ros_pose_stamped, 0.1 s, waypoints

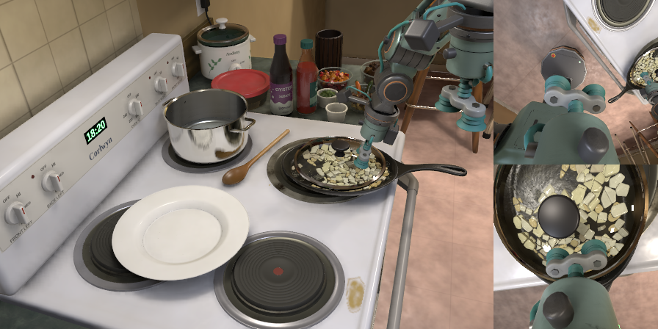R 404 -384 971, 22 -11 -97, -50 -87 -2, 0. L 458 -31 1278, 0 0 -100, 0 -100 0, 40. Camera 807 414 1583, -14 -80 -58, -97 22 -7
right_pose: {position: {x: 0.4036, y: -0.3843, z: 0.9708}, orientation: {x: 0.958, y: -0.259, z: 0.120, w: 0.024}}
right_gripper: {position: 0.0000}
left_pose: {position: {x: 0.4578, y: -0.0308, z: 1.2783}, orientation: {x: -1.000, y: 0.000, z: 0.000, w: 0.000}}
left_gripper: {position: 0.0400}

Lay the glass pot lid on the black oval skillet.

right_pose: {position: {x: 0.4035, y: -0.3841, z: 0.9717}, orientation: {x: 0.958, y: -0.258, z: 0.122, w: 0.028}}
right_gripper: {position: 0.0400}
left_pose: {position: {x: 0.4571, y: -0.0313, z: 1.2788}, orientation: {x: -1.000, y: 0.000, z: 0.000, w: 0.000}}
